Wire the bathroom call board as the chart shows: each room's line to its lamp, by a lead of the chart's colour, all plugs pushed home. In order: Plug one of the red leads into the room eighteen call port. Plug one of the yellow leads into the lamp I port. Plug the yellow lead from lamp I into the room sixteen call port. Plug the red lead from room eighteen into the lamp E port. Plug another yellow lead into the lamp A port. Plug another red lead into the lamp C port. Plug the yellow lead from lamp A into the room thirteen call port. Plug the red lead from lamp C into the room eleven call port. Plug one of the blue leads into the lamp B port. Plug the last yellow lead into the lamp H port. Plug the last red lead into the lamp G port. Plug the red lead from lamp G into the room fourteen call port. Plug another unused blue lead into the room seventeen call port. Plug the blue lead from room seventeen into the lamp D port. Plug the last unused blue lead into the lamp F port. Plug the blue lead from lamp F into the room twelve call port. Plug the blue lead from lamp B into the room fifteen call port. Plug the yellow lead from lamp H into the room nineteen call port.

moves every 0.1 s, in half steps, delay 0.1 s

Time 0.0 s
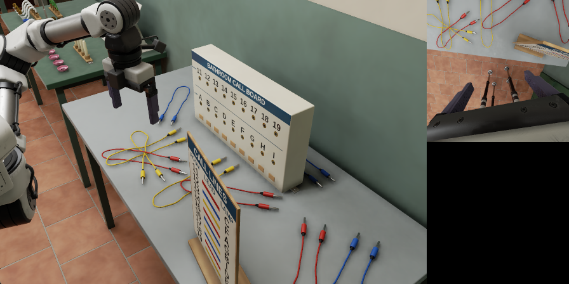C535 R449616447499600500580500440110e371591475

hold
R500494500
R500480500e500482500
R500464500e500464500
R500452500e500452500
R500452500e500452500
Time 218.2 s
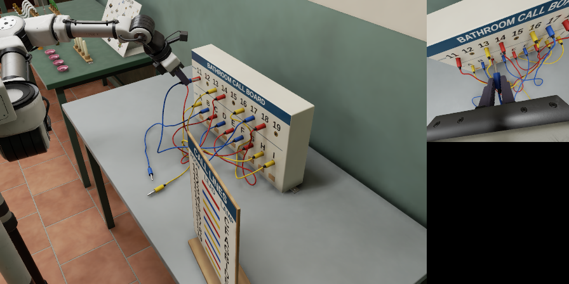C535 R471647543546585526549500413014e355597520

R517572582
R532564563502496501500
R537546542
R531530526
R518514512e520506506
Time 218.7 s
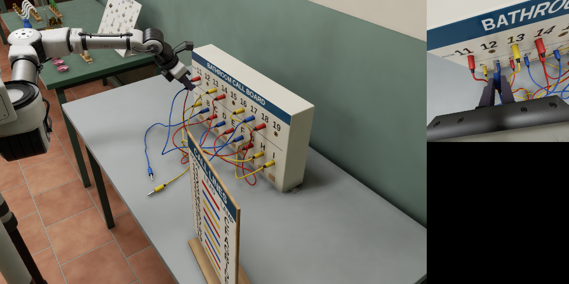C535 R476663560544585528554500416014e363607525

Re511498502
R503498499
hold
hold
R500500500
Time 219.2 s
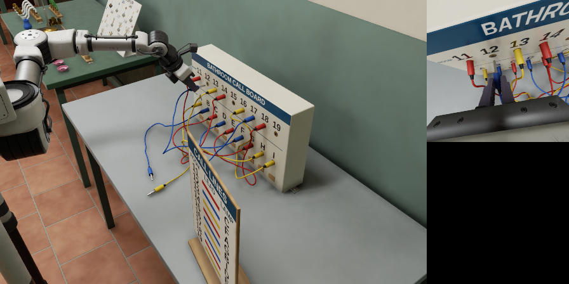C535 R478664561544585529554500416014e364607525

R500500500501500498500
R503500502503500492500
R505498503506500487500
R507498504505500489500
R507500507
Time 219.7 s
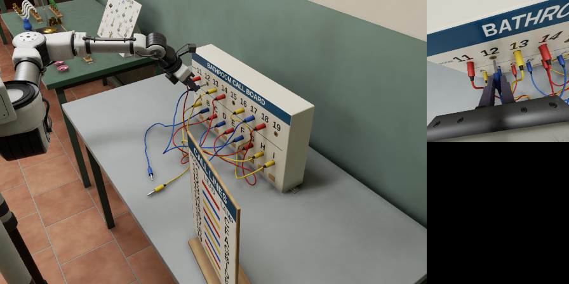C535 R478664561549582531554500416014e363608525

R510500507
R510500507
R508500506
R508500506
R508500506
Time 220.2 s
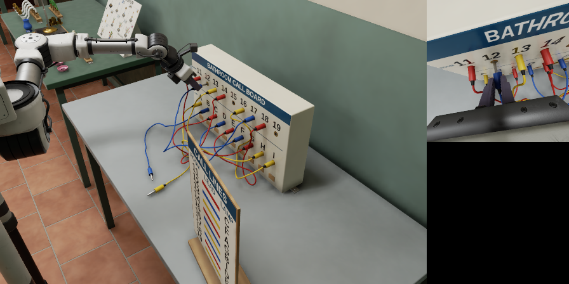C535 R481664563549581531554499416014e364609525

R508498506
R508498506
R509498504e513494502
R511498505
R512498508
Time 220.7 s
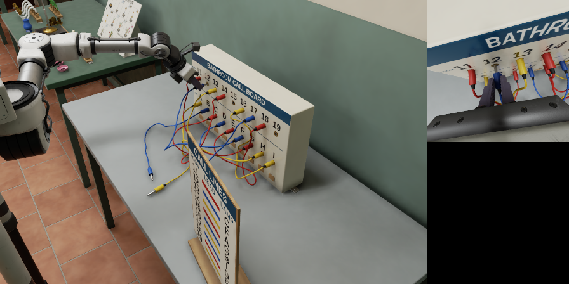C535 R483664564549582531554500416014e367609526

R512498508
R511498505
R513498506
R514498507
R500502500500500500500
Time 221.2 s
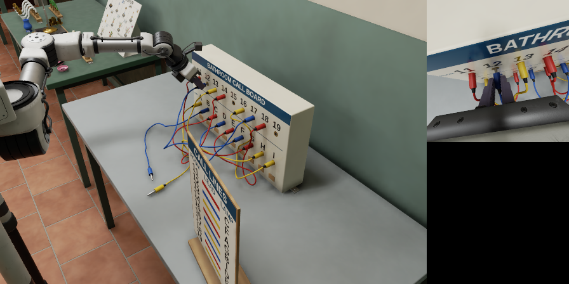C535 R484664565548582531554499416014e369609526

R500500500501500498500
hold
hold
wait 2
R499498497501500498500
hold
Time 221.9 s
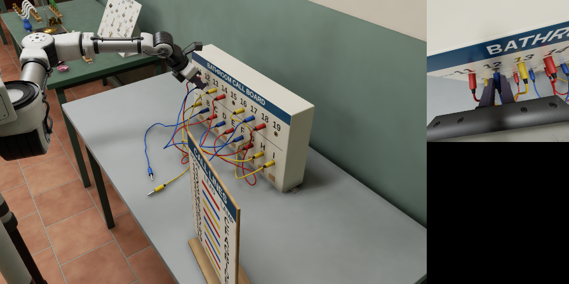C535 R484664565549582531554500416014e368609526

R497498498501500498500
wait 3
R498500499
R502500501
R508500506
R514498507
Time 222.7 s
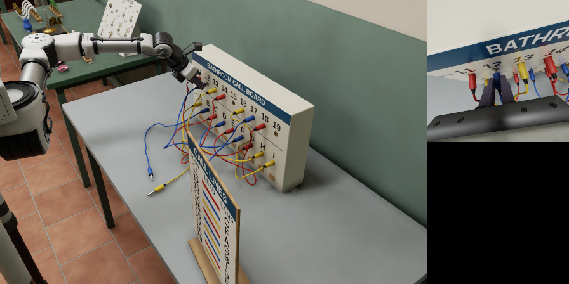C535 R484664565549581531555500416014e368610526

R517500511
R518500512
R518500512
R519500511
R521500512
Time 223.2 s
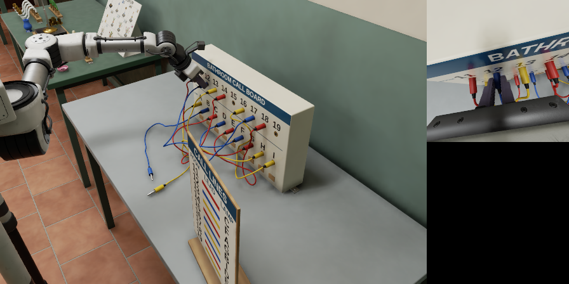C535 R486664566548582531555500416014e371610527

R523500513
R523500516
R518500512
R513500509
R512500508
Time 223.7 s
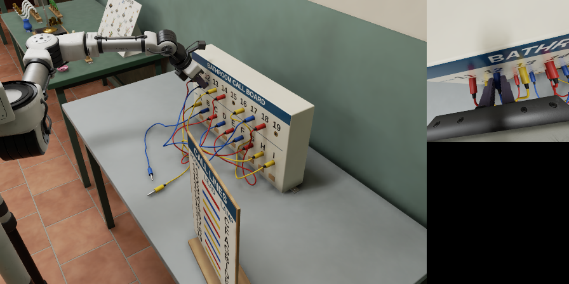C535 R486664566547583530554500416014e371610527

hold
hold
R502502501500500500500
hold
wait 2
R500500500
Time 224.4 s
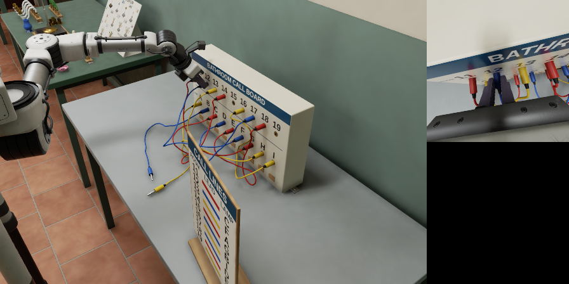C535 R486664566548583531554500416014e371610527

hold
hold
hold
R500500500500500500518
hold
hold
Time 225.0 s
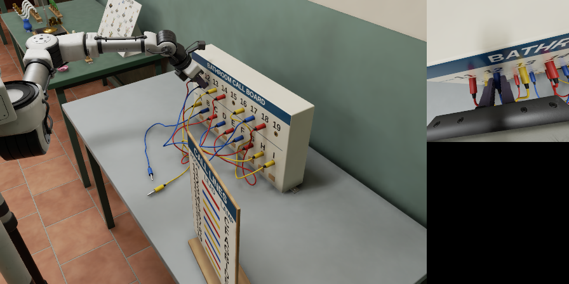C535 R486664566548582531554500416016e371610527

hold
hold
R496490495502500497500
R491474489505502496500
R475456469504512498500
R460448442501524503500e443474484
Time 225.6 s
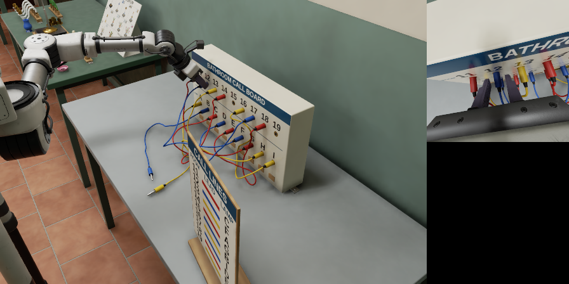C535 R485661565549581532553500416032e367609526

R452454417499540504500e436482481
R454470404498554506500e437500482
R458490402498562506500e442522485
R462506407498564506500e456532490
R462518414498564506500e462538492
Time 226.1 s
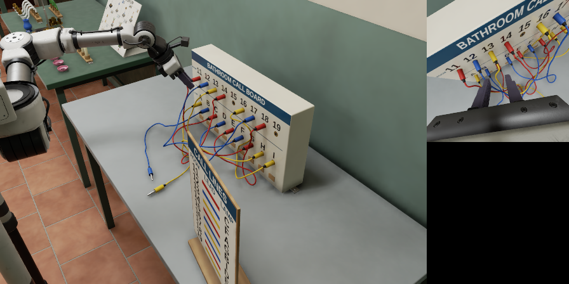C535 R475652546555583514522502402032e354608522

R461524421499564504500
R458534426499566504500
R456540432499566504500
R453548437501566503500e483552493
R453554442501564503500e487544494
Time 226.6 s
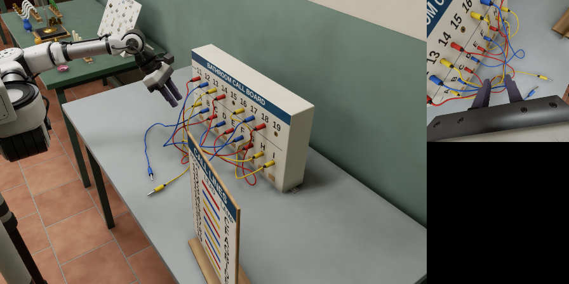C535 R464660525550585482462503408032e346622520

R449562447501564503500e490548493
R446570452499564502500e493550493
R442580457499562502500
R440592460499562502500
R446602469498556499500e498554489
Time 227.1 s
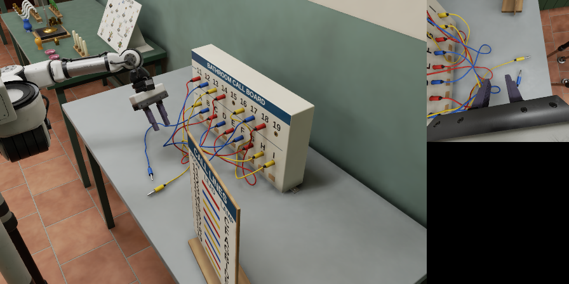C535 R450677512532585459419503441032e343635518

R455610477498546499500e498548489
R467606488497534501500
R481594492499522502500
R492576497500512500500
R500558500
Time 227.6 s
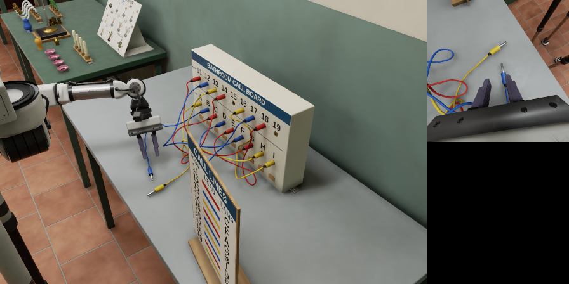C535 R442701508518584450405502469032e344645516

R501534503
R502514501
hold
hold
hold
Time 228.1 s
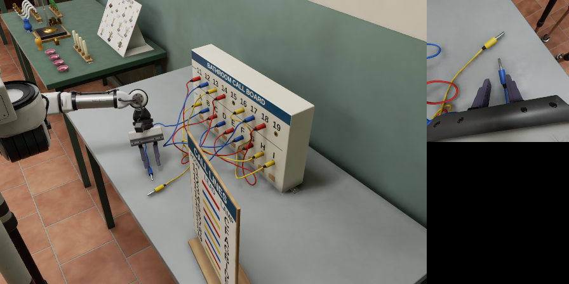C535 R442709508518585450404503471032e345650515

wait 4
R497492491498504503500
R492486483497508505500e508482510
R492490480497510505500e506484509
R492498483499508502500
hold
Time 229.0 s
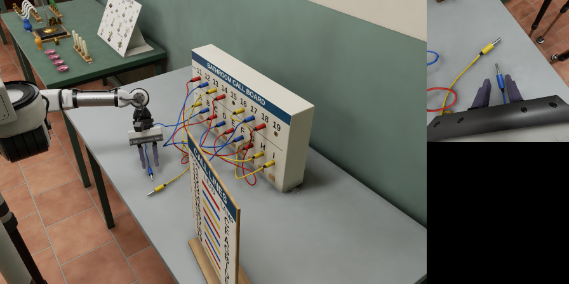C535 R440707504512584447403500477032e346647516

hold
R500500500
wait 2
R499506504496494499500
R497514508491488499500
R497520508
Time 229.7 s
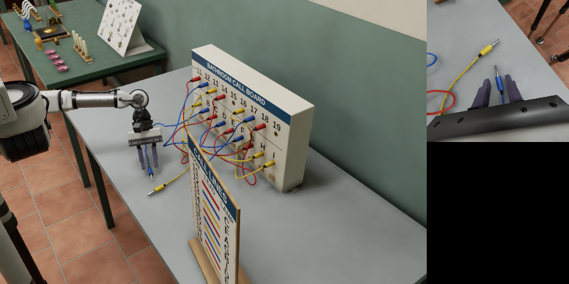C535 R440708504514583446403500474032e345648515

R499522502498496499500
R500520500
R500516500
R500510500
R500506500
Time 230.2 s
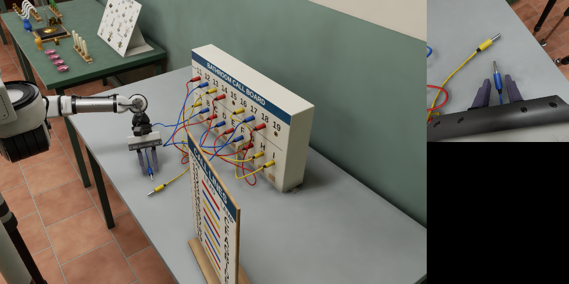C535 R440713505516582445404500471032e344651514

hold
R500504500500500500468
hold
hold
hold
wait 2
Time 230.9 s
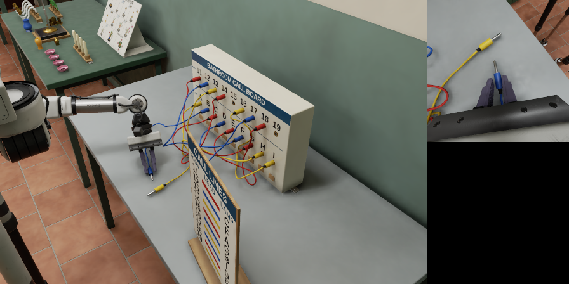C535 R440713505517582445404500471014e344652514

hold
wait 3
R501482491501500503500
R507458486501498503500
R516426480503496502500e501464513
R523406477503490502500e503452517
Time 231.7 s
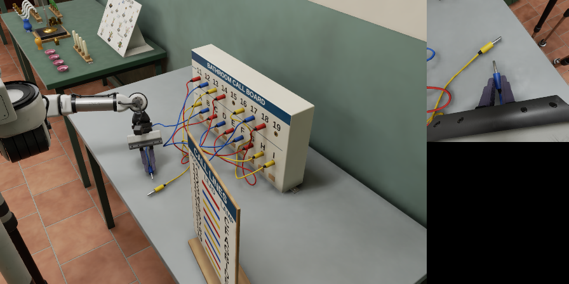C535 R441707503516583446404499470014e344648515

R531392475503484502500e505448518
R538390475502476501500e506452516
R547388481503466499500e507450514
R553392485503456499500e510448514
R557400495500448500500e508442513
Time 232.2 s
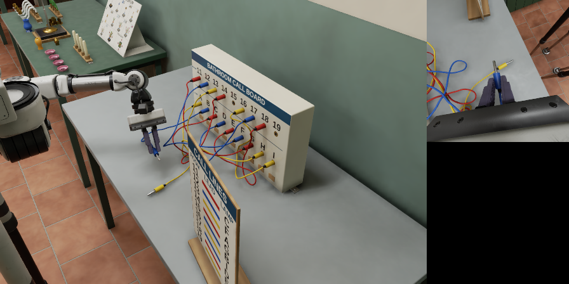C535 R450680498525585453413499451014e346635519

R557410502498442499500
R554424510499438497500
R550436515499436497500
R547448520499438497500e508442503
R545456526499438497500e511438502
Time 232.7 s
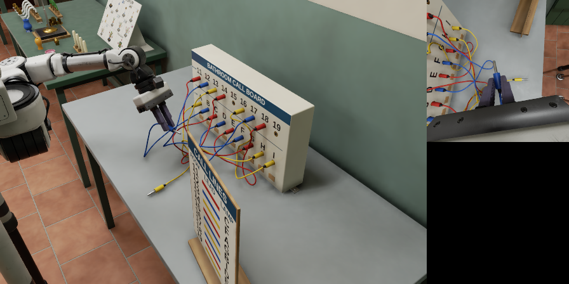C535 R462662499544584469443499418014e347624521

R546464528499438497500e515436503
R545472530501438496500e521436502
R546478536502438497500
R546486538501436498500
R553496543499436497500
